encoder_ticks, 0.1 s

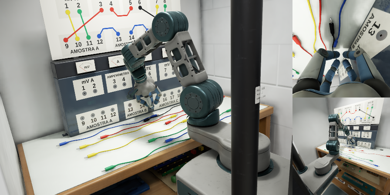R joints 0 -17 16 110 38 39 22, 636 -54 75, 25 -42 -87, 78 -45 44, 19, tips 0 -19 157, 19 0 158, 0 19 158, -19 0 158. Torso joints 582. Base. Camera -341 549 441, 83 -49 -28, -53 -84 -10
2050,1858,2233,3301,2477,2497,2298,19,0,-19,157,19,0,158,0,19,158,-19,0,158,582,0,0,2048

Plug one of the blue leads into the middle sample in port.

2048,1859,2237,3299,2479,2497,2302,19,0,-19,157,19,0,158,0,19,158,-19,0,158,582,0,0,2048
